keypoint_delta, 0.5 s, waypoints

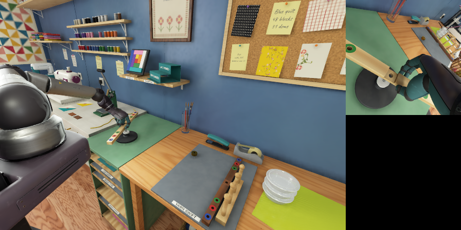R -301 463 862, 2 100 4, 99 -2 -12, 22, tips 15 29 124, 24 66 125, 6 66 125, -10 43 56, -22 42 51. Base. Camera 1328, 1 40 92, 100 -2 0

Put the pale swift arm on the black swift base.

R499522502515500498488500501t504532486i498483494m499484493r500500500l501499501 B500500500
